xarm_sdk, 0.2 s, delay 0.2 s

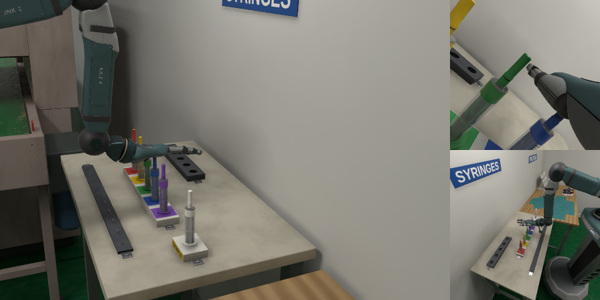R 548 -155 80, 44 -16 -89, 84 -29 46, 28, tips 56 104 74, 26 141 100, 4 153 102. Base. Camera -145 -1120 597, 64 69 -34, 74 -67 3
arm.set_servo_cartesian([548.3, -154.8, 80.1, 152.5, 0.3, 70.9])
arm.set_gripper_position(249)
arm.move_thumb(55.7, 103.8, 74.1)
arm.move_index(26.3, 140.8, 100.4)
arm.move_middle(3.9, 153.0, 101.7)
base.move(0.0, 0.0, 0.0)

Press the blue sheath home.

arm.set_servo_cartesian([548.8, -154.2, 69.5, 151.9, -0.2, 70.9])
arm.set_gripper_position(251)
arm.move_thumb(56.5, 104.0, 74.4)
arm.move_index(26.3, 143.8, 96.5)
arm.move_middle(4.1, 153.2, 102.5)
